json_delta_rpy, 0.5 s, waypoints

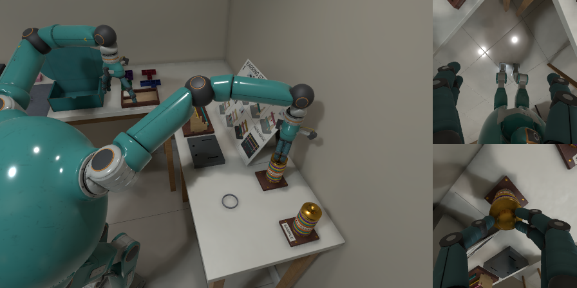R 486 -605 149, -1 0 -100, -100 -4 1, 30, tips 0 -24 145, 12 23 146, -12 23 147. L 439 80 190, 0 0 -100, 0 -100 0, 126, tips 0 75 145, 12 -74 147, -12 -74 147. Base. Camera -178 -639 758, 67 29 -69, 45 -89 6

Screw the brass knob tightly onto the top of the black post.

{"right": {"position": {"x": -1.5, "y": 1.7, "z": -0.2}, "rotation": {"roll": 0.1, "pitch": 0.0, "yaw": 64.2}, "grip": 0.10, "thumb": {"thumb_x": 0.0, "thumb_y": 7.5, "thumb_z": 0.0}, "index": {"index_x": 0.0, "index_y": -7.5, "index_z": 0.0}, "middle": {"middle_x": 0.0, "middle_y": -7.5, "middle_z": 0.0}}, "left": {"position": {"x": -0.2, "y": 0.1, "z": 0.1}}}
